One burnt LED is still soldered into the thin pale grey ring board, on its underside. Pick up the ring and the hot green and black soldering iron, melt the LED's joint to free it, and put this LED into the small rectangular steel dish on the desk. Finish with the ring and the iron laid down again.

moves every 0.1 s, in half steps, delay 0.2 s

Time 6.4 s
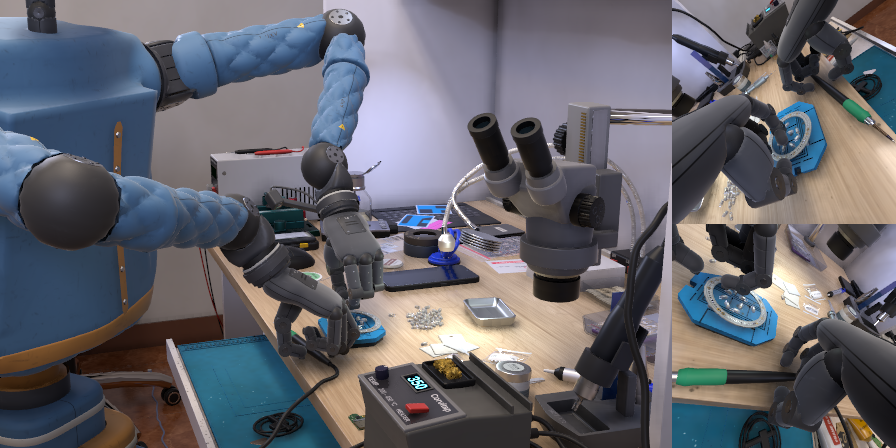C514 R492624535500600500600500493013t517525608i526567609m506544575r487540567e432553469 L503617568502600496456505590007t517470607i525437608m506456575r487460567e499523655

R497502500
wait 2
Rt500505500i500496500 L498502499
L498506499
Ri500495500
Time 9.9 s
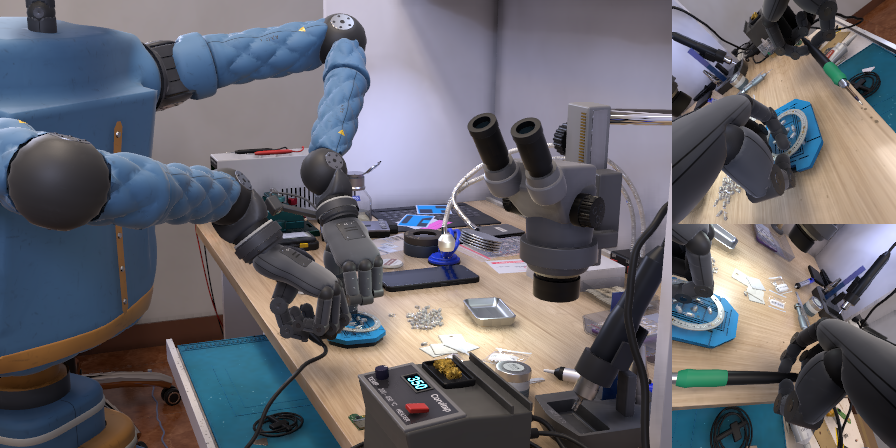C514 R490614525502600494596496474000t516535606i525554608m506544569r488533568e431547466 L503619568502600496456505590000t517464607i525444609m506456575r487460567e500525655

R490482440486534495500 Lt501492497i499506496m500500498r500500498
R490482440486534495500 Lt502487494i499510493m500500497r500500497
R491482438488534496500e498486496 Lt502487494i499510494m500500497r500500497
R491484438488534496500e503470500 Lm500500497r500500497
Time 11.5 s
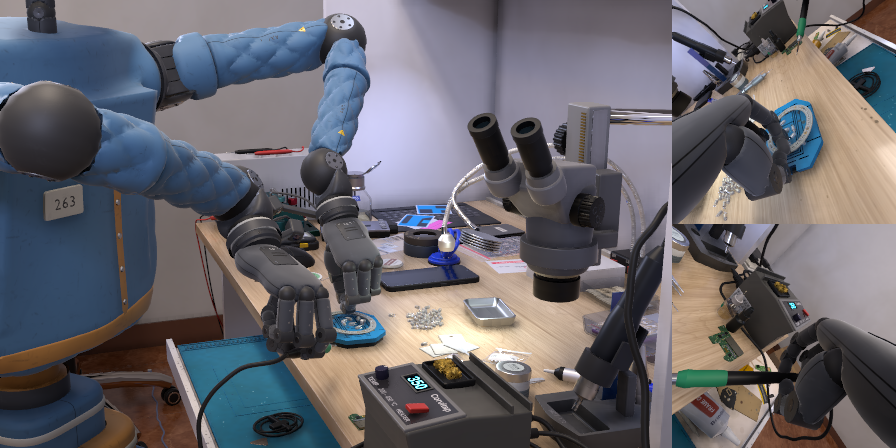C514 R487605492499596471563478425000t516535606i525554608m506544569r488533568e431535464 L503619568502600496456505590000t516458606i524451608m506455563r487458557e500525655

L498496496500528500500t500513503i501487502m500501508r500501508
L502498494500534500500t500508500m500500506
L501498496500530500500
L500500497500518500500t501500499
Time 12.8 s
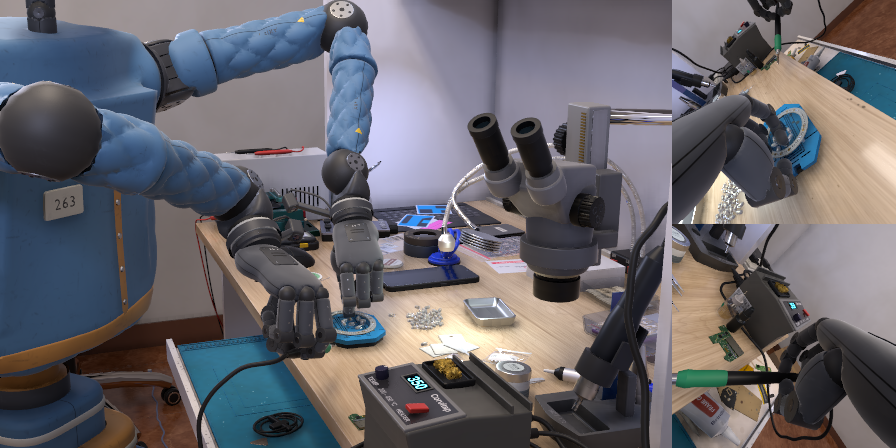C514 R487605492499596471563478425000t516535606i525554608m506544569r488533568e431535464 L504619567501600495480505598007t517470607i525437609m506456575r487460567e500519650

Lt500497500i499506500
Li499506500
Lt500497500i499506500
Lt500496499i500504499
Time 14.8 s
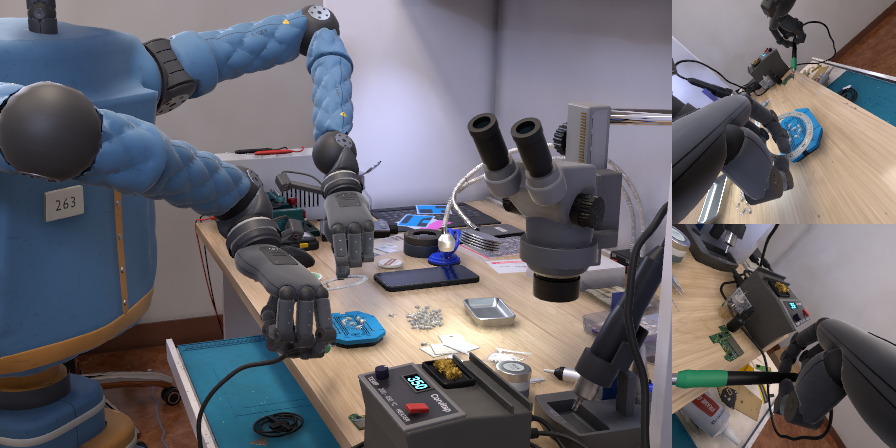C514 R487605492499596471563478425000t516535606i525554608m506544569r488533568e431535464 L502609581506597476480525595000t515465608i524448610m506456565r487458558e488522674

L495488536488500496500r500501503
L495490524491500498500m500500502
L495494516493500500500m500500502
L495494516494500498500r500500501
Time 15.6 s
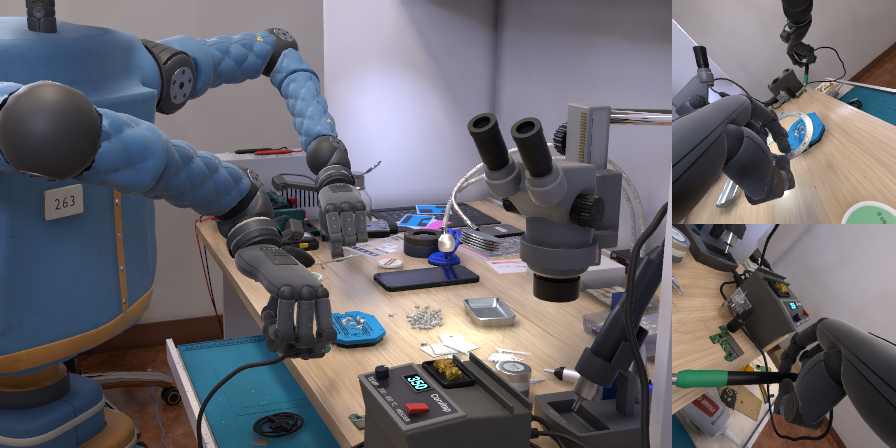C514 R487605492499596471563478425000t516535606i525554608m506544569r488533568e431535464 L500606593509591459481542589000t516465608i524448610m506456570r487459562e469533694

L492494517493500500500
L494494515494500498500
L494496501
L498498486
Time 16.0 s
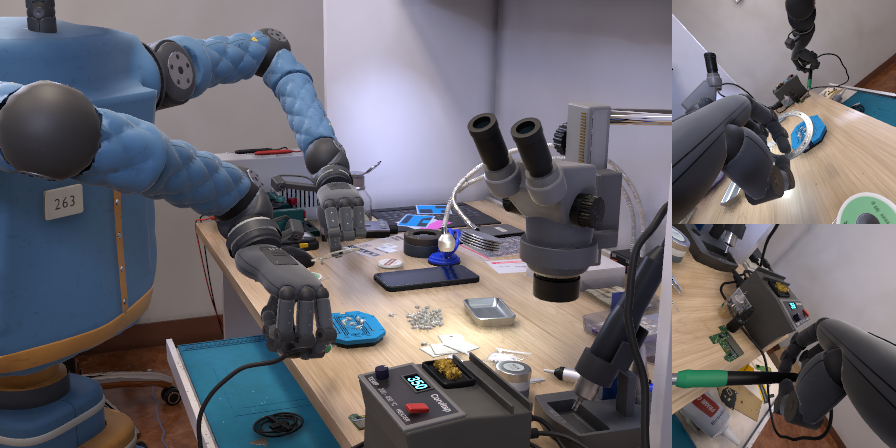C514 R487605492499596471563478425000t516535606i525554608m506544569r488533568e431535464 L500606595510588454482547586000t516465608i524448610m506456570r487459562e465533696

L499500482500502500500
L500498483
L502498481500502500500
L500498480500504500500
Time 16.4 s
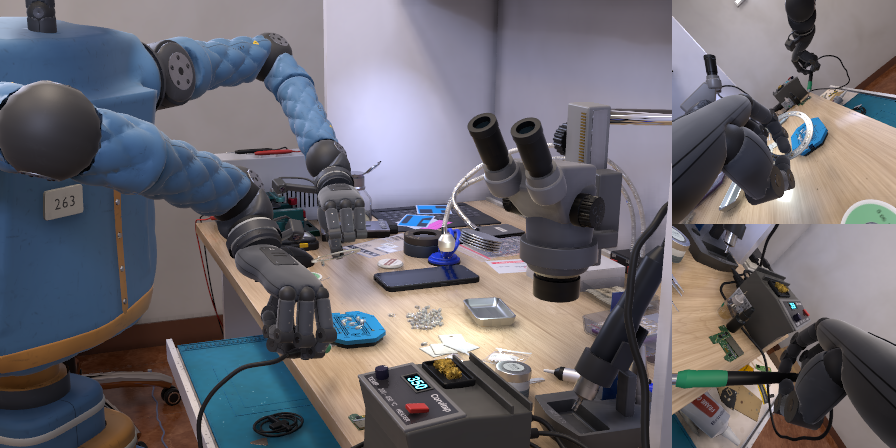C514 R487605492499596471563478425000t516535606i525554608m506544569r488533568e431535464 L500606593510588453483548586000t516465608i524448610m506456570r487459562e466535696

L499498482
L502496484
L504496485
L503498482
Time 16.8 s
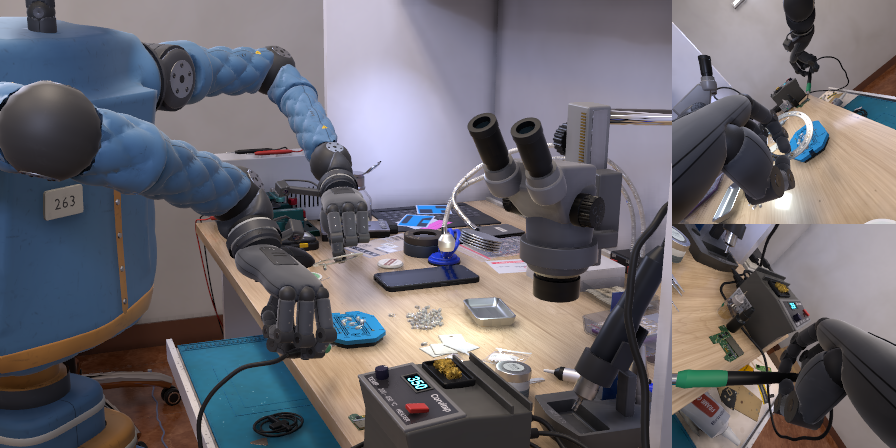C514 R487605492499596471563478425000t516535606i525554608m506544569r488533568e431535464 L501606588509588453484548586000t516465608i524448610m506456570r487459562e467541695

L502500477500502500500
L504500468503504500500
L509502462504504501500
L510500460504502501500
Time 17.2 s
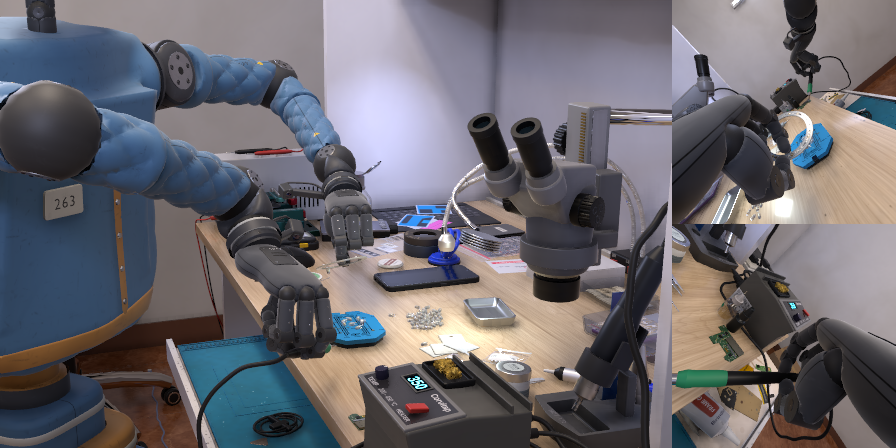C514 R487605492499596471563478425000t516535606i525554608m506544569r488533568e431535464 L502606583508588453485548587000t516465608i524448610m506456570r487459562e469548694

L507500458504502501500
L512502441510504500500e533566450
L518508416520508500500e551584418
L523510400527508500500e564578388
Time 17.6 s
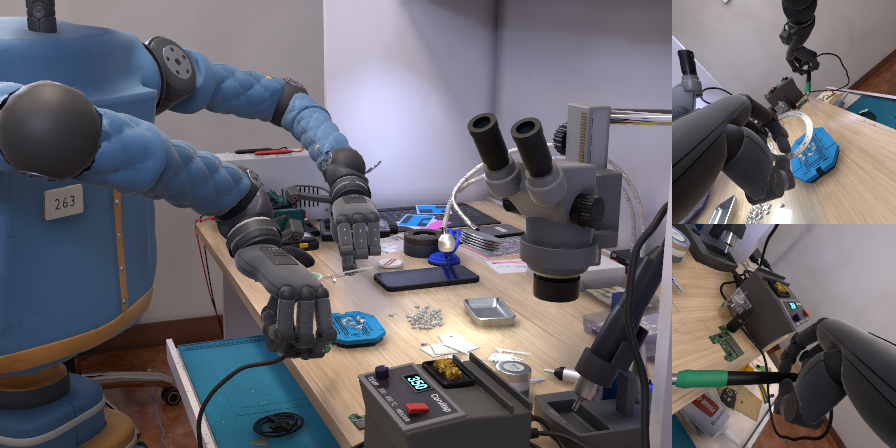C514 R487605492499596471563478425000t516535606i525554608m506544569r488533568e431535464 L505607574506590456487544589000t516465608i524448610m506456570r487459562e474556688

L525508394529506502500e567558370
L524508395529506502500
L521510396530508500500
L519508402529508502500
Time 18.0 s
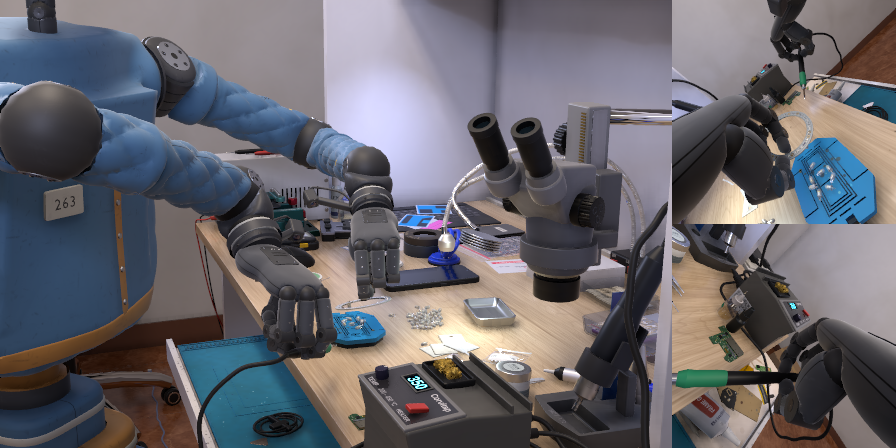C514 R487605492499596471563478425000t516535606i525554608m506544569r488533568e431535464 L510610552502597475492525596000t517465608i524448610m506456570r487459562e487572665

L515508414524506501500
L510506433518506499500
L509502452513504500500
L506500472507502500500
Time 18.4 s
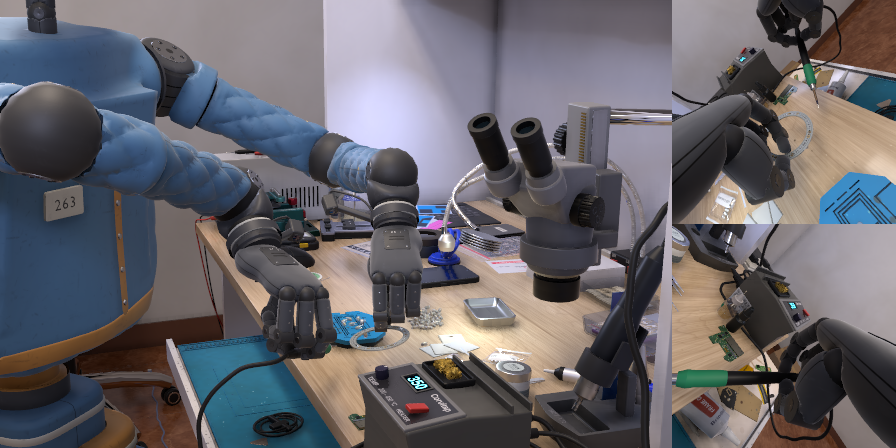C514 R487605492499596471563478425000t516535606i525554608m506544569r488533568e431535464 L515613532500600495497505600000t517465608i524448610m506456570r487459562e497574636

L500498490
hold
hold
hold
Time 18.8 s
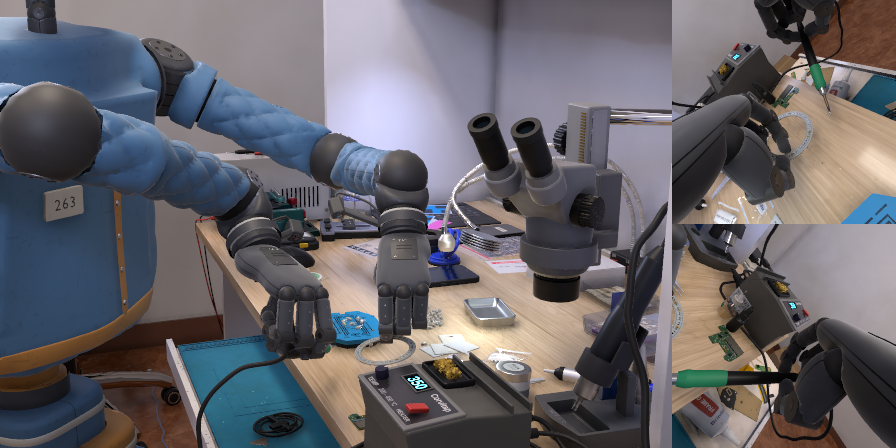C514 R487605492499596471563478425000t516535606i525554608m506544569r488533568e431535464 L516614527500600500499500600000t517465608i524448610m506456570r487459562e498573625

hold
R506500505 L498510499
R517502508501502498500 L501524496
R524502511 L500530493
R529502512501500498500 L499526494
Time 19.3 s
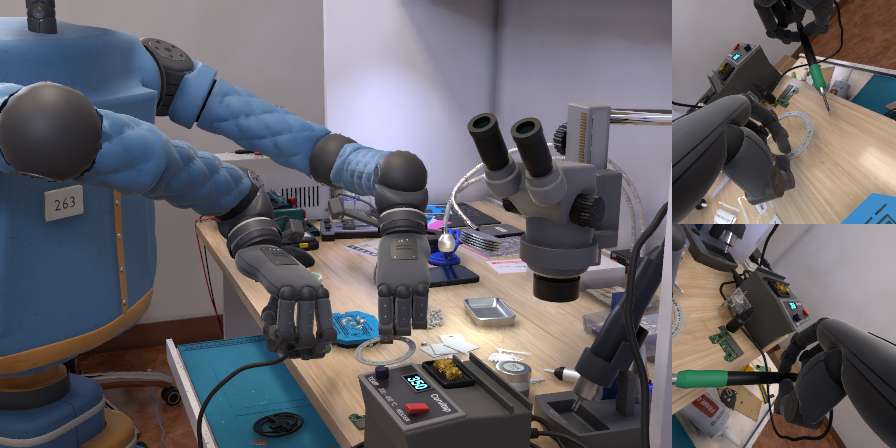C514 R487606492499596471563478425000t516535606i525554608m506544569r488533568e431535465 L516615527500600500499500600000t517465608i524448610m506456570r487459562e498573625

R530504513 L498514499
R529506512
R520506510
R511504506
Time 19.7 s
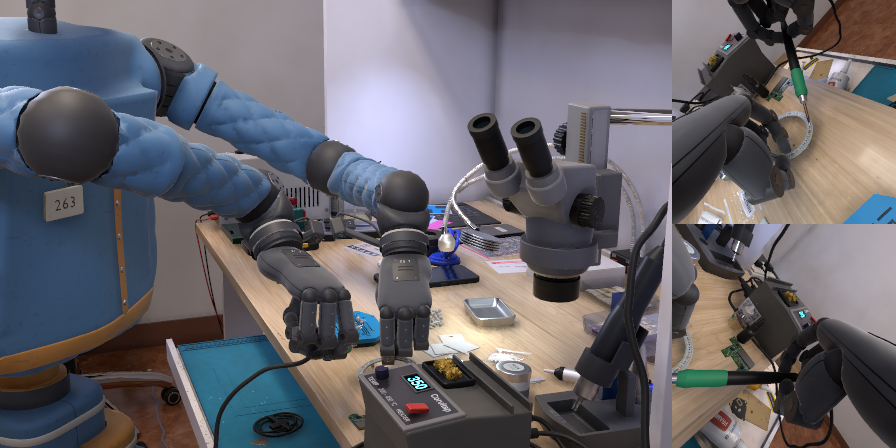C514 R494607494499596472562478425000t516535606i525554608m506544569r488533568e434537469 L517621526500600500499500600000t517465608i524448610m506456570r487459562e496575624

R504500501
hold
hold
R498504496
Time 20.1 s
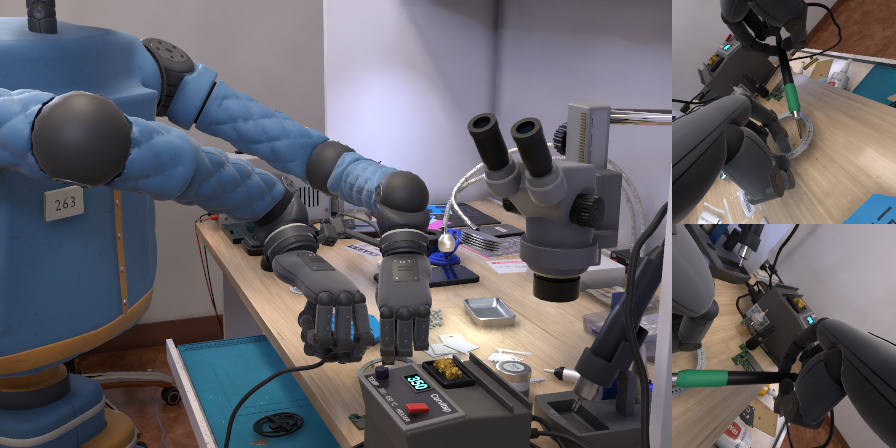C514 R498609496499596472562478425000t516535606i525554608m506544569r488533568e436538472 L517621526500600500499500600000t517465608i524448610m506456570r487459562e496575624

R500510490
R500514490 L498498499
R500512493
R500510497
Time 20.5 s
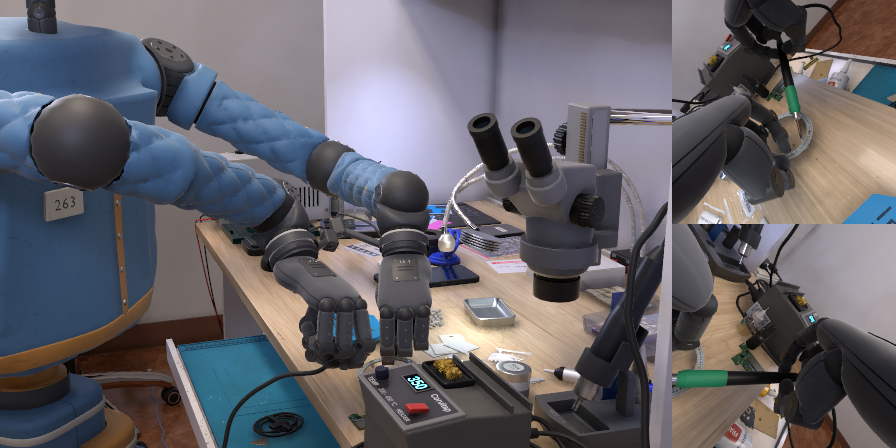C514 R498610494499596472562478425000t516535606i525554608m506544569r488533568e436539471 L517621526500600500499500600000t517465608i524448610m506456570r487459562e496575624

R498508499
hold
hold
hold
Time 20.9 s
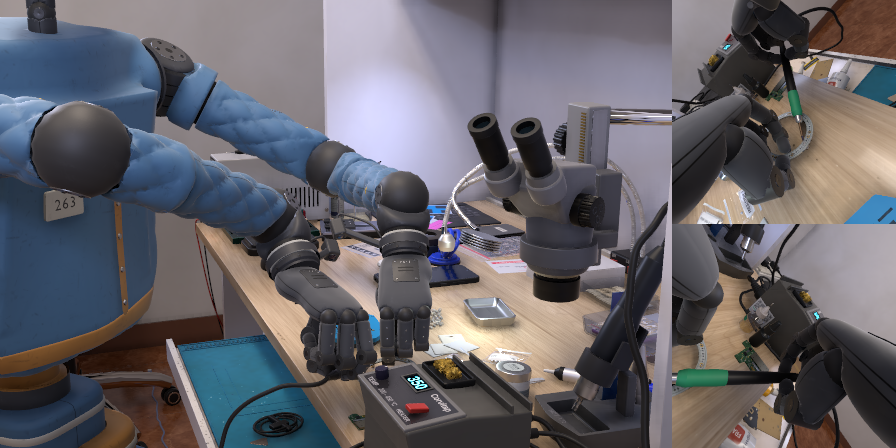C514 R498613494499596472562478425000t516535606i525554608m506544569r488533568e436540472 L517621526500600500499500600000t517465608i524448610m506456570r487459562e496575624

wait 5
Li500505496
hold
hold
hold
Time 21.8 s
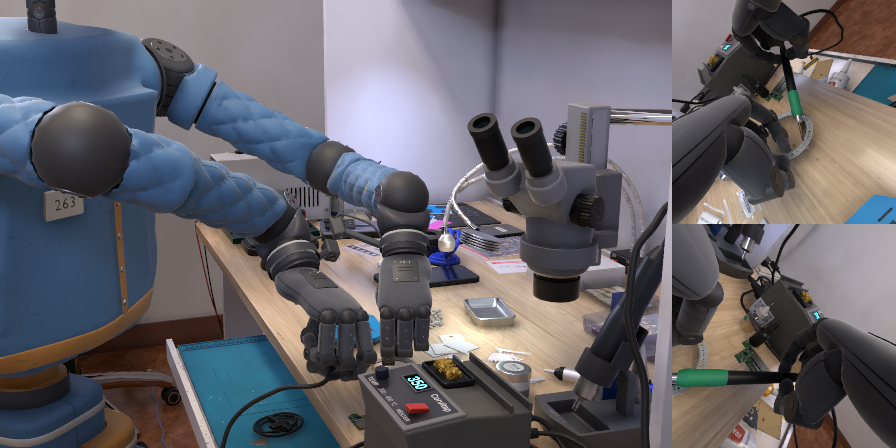C514 R498613494500596472562478425000t516535606i525554608m506544569r488533568e436540472 L517621526500600500499500600000t517465608i524448610m506456570r487459562e496575624

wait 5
R497494500 L497494500
R497492500 L497490500
R498488499 L497486500
R498486499 L497486500
R497480500 L499484502
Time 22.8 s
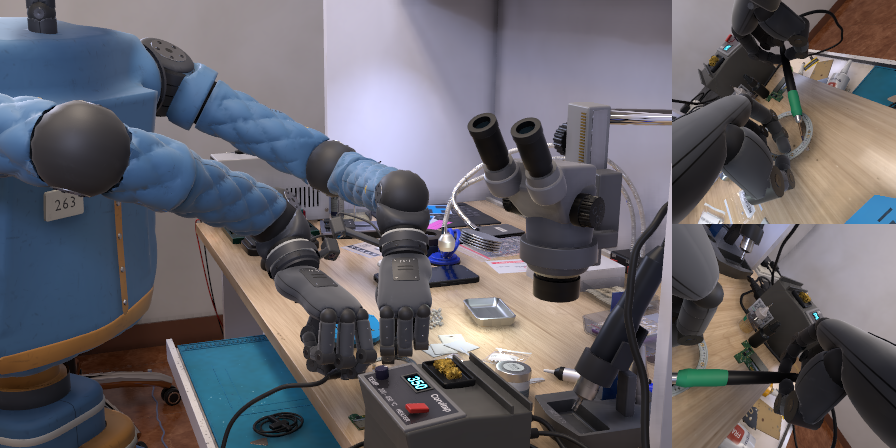C514 R498612494500596472562478425000t516535606i525554608m506544569r488533568e436540471 L517620526500600500499500600000t517465608i524448609m506456570r487459562e497575624

R494474501 L498482503
R482462497 L494478518
R469454492 L490478537
R455464486 L484484561498500499500e500494563
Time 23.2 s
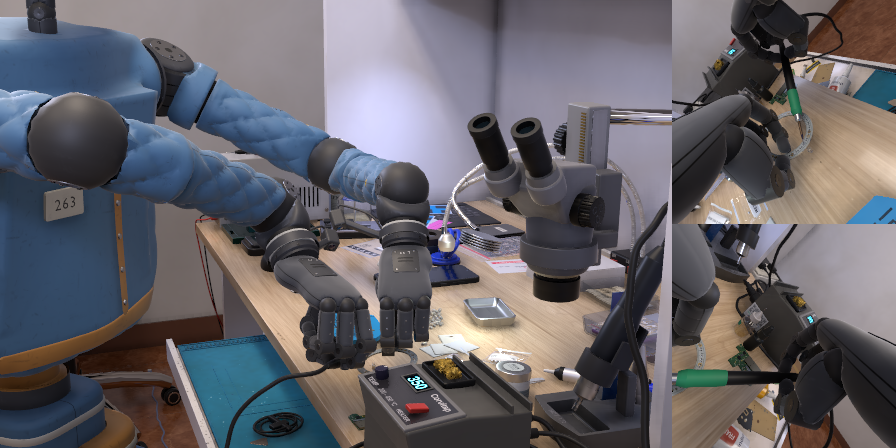C514 R498609494500596472562478425000t516535606i525554608m506544569r488533568e435538471 L517617526500600500499500600000t517465608i524448609m506456570r487459562e497574624

R445478484 L480492577496500499500e494494581
R439488482 L479496584
R445490484 L479496584497500500500
R466494489 L479496584
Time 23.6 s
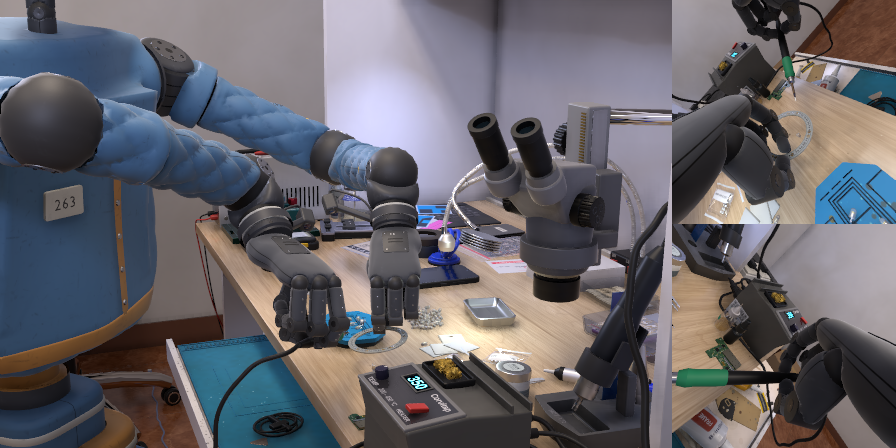C514 R489602491500596472562478425000t516535606i525554608m506544569r488533568e430532464 L514614539501600498499502600000t517465608i524448609m506456570r487459562e497573638

L480498583499500502500
L482502574497500500500
L484508561497500500500
L490516537
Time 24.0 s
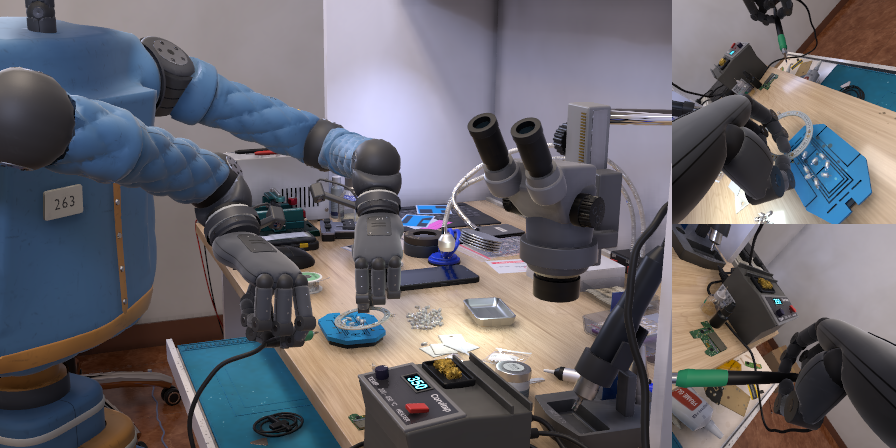C514 R481601488500596472562478425000t516535606i525554608m506544569r488533568e426531460 L509614557501600496499504600000t517465608i524448609m506456570r487459562e492571657

L496522515
L498518503
L497508500
L497502500
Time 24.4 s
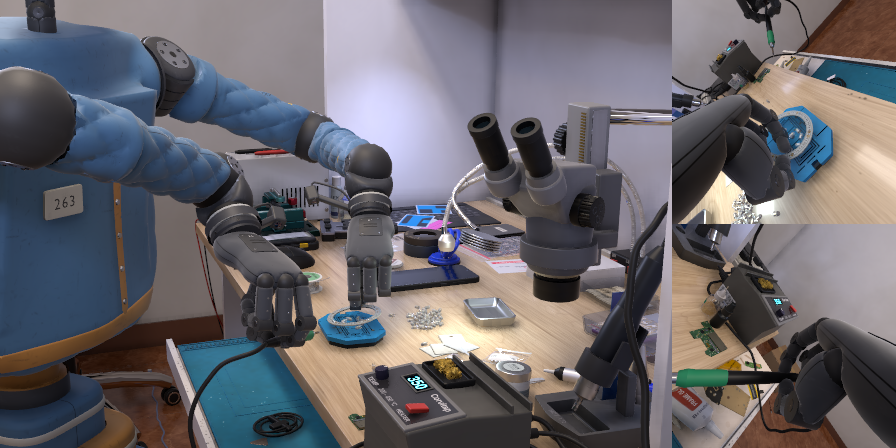C514 R482601488500596472562478425000t516535606i525554608m506544569r488533568e426531460 L507618566500600495499505600000t517465608i524448609m506456570r487459562e487569666

hold
hold
Lt502497499i500504498
Lt501499500i500501499
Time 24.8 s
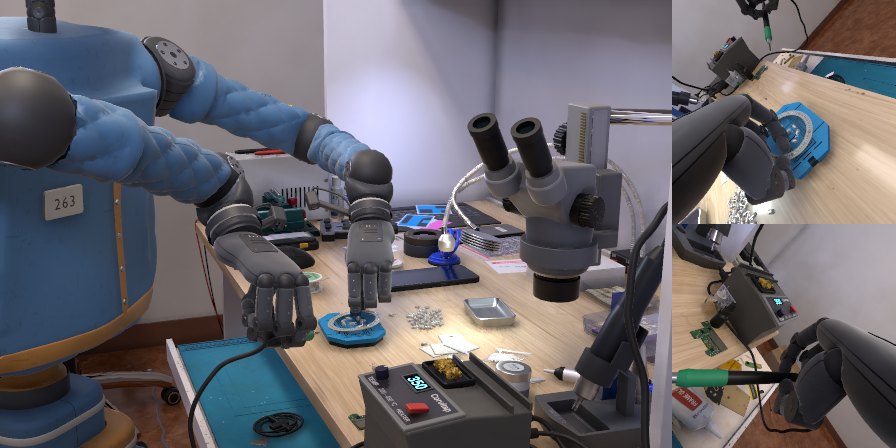C514 R482601489500596472562478425000t516535606i525554608m506544569r488533568e426531460 L507619566500600495499505600000t517465608i524448609m506456570r487459562e487570666

Lt500501500i500499500
Lt500502500i500498500
Lt500503500i500498500
Lt500504500i501494500m500500501r500500501
Lt500506500i501490500m500500503r500500502
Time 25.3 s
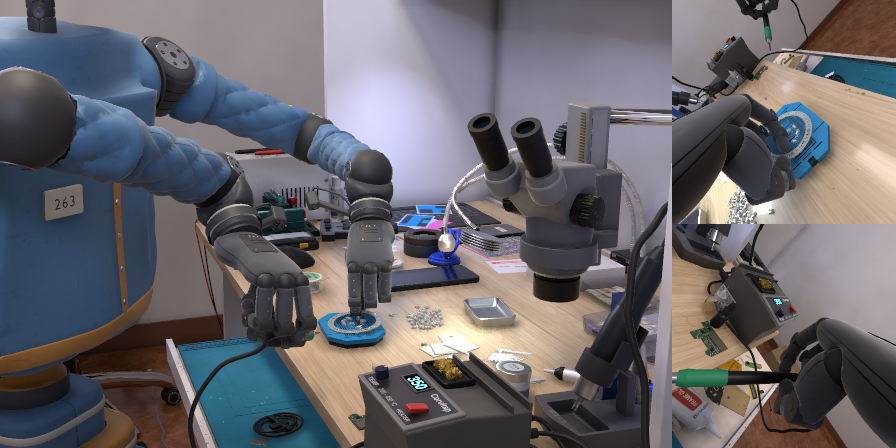C514 R482601489500596472562478425000t516535606i525554608m506544569r488533568e426531460 L507619566500600495499505600000t517466608i524447609m506456570r487459562e487570666

Lt500504500i501492500m500500503r500501503
Lt500501500m500500503
Lr500500502
hold
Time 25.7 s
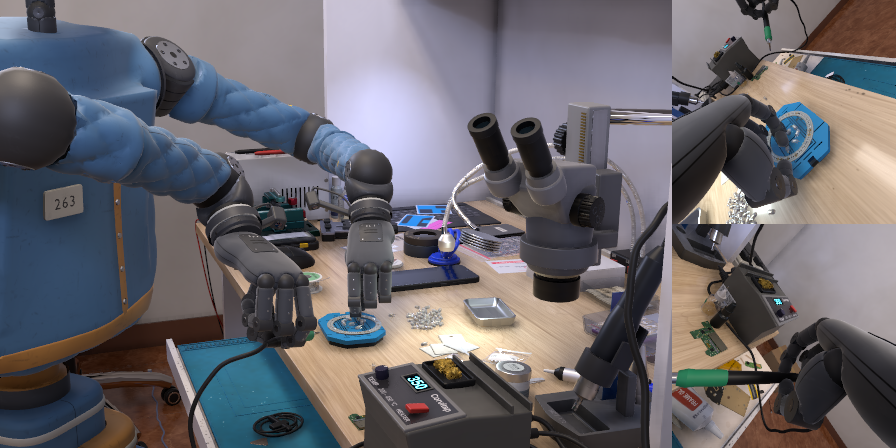C514 R482601489500596472562478425000t516535606i525554608m506544569r488533568e426531460 L507619566500600495499505600008t517472608i525438609m506456573r487459564e487570666

Lr500500501
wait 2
L497494498
L499478492500502500500
L500464480501504498500
L502470451503508500500
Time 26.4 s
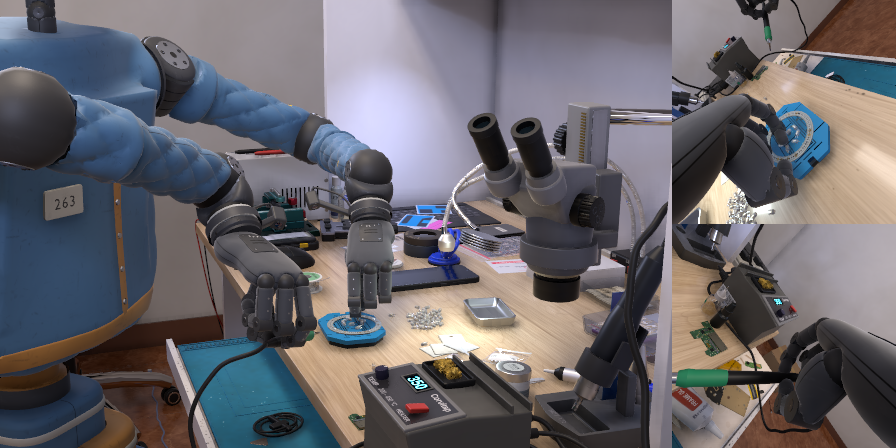C514 R482601489500596472562478425000t516535606i525554608m506544569r488533568e426531460 L507619566500600495499505600008t517471608i525436609m506456575r487460567e487570666

L502484424503514500500
L502492411503516500500e535512404
L503496410503516500500
L504498411503516500500
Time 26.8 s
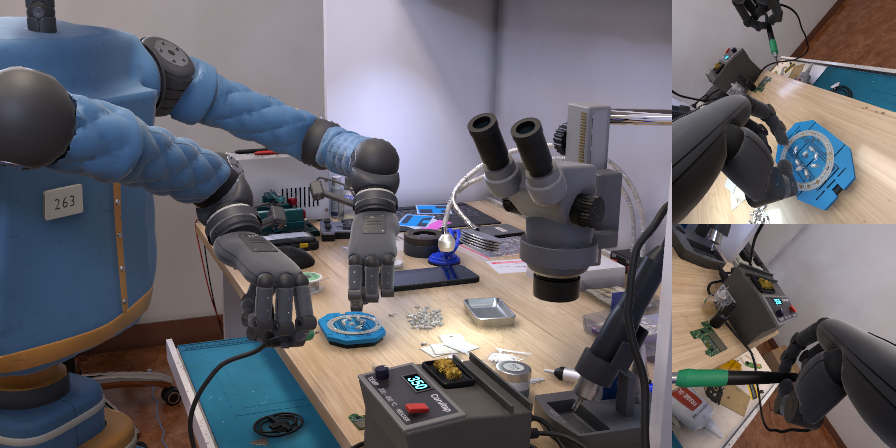C514 R482601488500596472562478425000t516535606i525554608m506544569r488533568e426531460 L508614556500600496505504600008t517471608i525436609m506456575r487460567e492571656

L503500412504516498500
L503504422504514498500
L502510437501510498500
R497498500 L504514458498506499500
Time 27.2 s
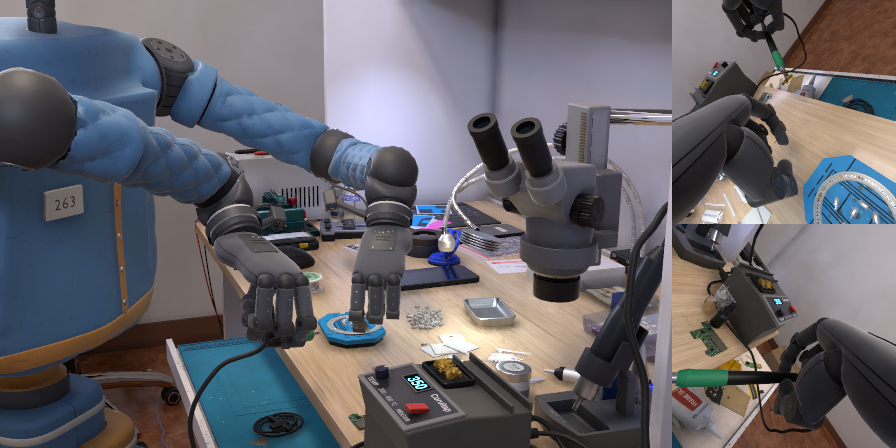C514 R482601488500596472562478425000t516535606i525554608m506544569r488533568e426531460 L510614536500600499518501598008t517471608i525436609m506456575r487460567e498573634

L502518477
L502512491
hold
hold
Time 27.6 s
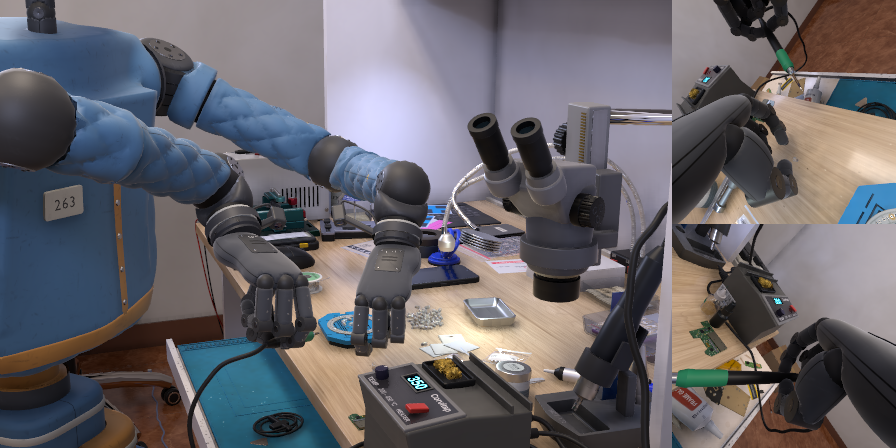C514 R481601488500596472562478425000t516535606i525554608m506544569r488533568e426531460 L511618526500600500523500597008t517471608i525436609m506456575r487460567e497573622

hold
hold
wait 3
Le507486498
Le516466502
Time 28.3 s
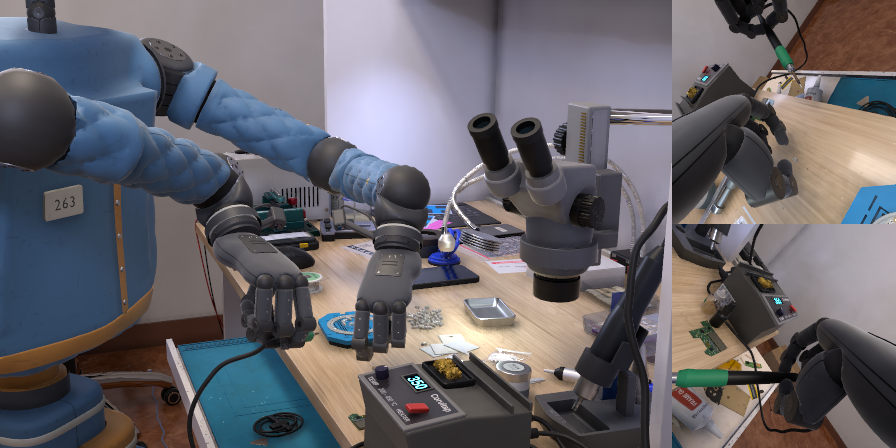C514 R481601488500596472562478425000t516535606i525554608m506544569r488533568e426531460 L511618526500600500523500597008t517471608i525436609m506456575r487460567e497574622

L499496502500500500500e522452501
L497496500e520448497
Le518448496
Le515450494
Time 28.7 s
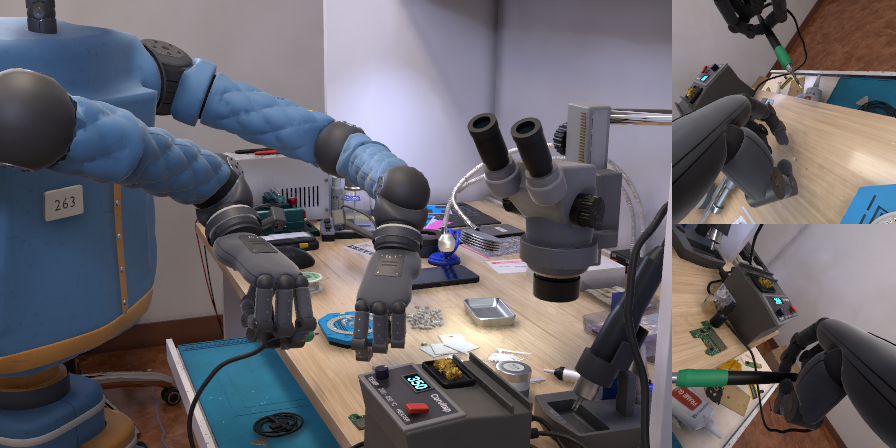C514 R482601488500596472562478425000t516535606i525554608m506544569r488533568e426531460 L511618526500600500523500597008t517471608i525436609m506456575r487460567e500567623

Le513452490
L497496500e510450487
Le508452486
Le506454482
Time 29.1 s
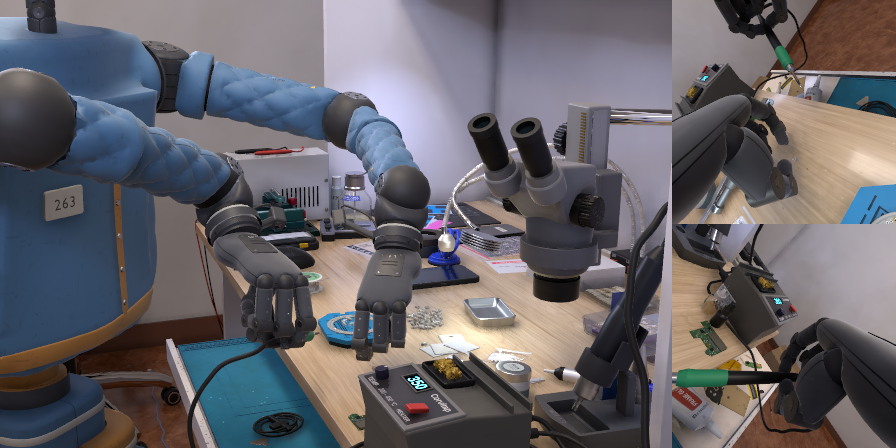C514 R482601488500596472562478425000t516535606i525554608m506544569r488533568e426531460 L511618526500600500523500597008t517471608i525436609m506456575r487460567e504555622

Le504456481
Le501456478
Le500460477
Le498464476
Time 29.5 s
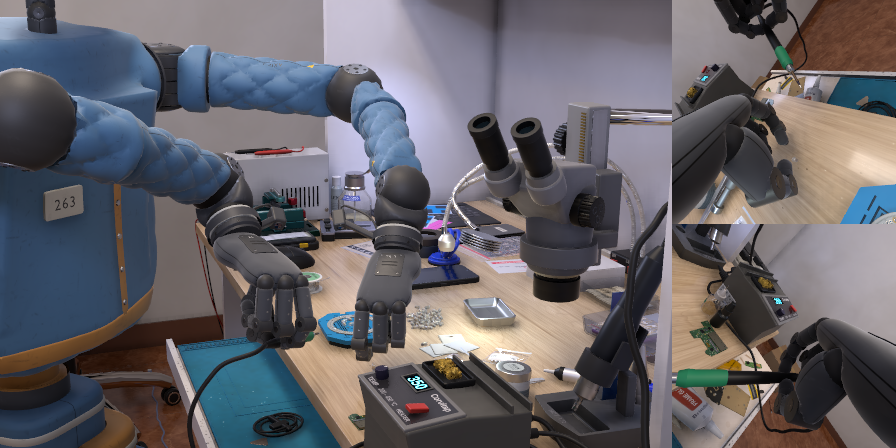C514 R482601488500596472562478425000t516535606i525554608m506544569r488533568e426531460 L511618526500600500523500597008t517471608i525436609m506456575r487460567e505544620

Le497466478
Le495468476
Le496478479
hold
